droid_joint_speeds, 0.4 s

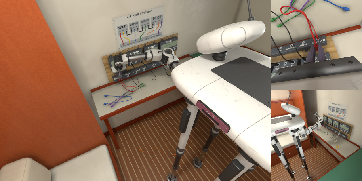R joints 10 107 -88 88 78 -89 81, 800 311 989, 49 -4 -87, 6 100 -1, 12. Torso joints 567. Base. Camera -188 524 1705, 69 -24 -68, -42 -90 -11

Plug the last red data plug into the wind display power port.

[-0.13, -0.07, 0.00, -0.37, -0.04, 0.08, -0.33, 1.00, 0.000, 0.000, 0.000, 0.000]
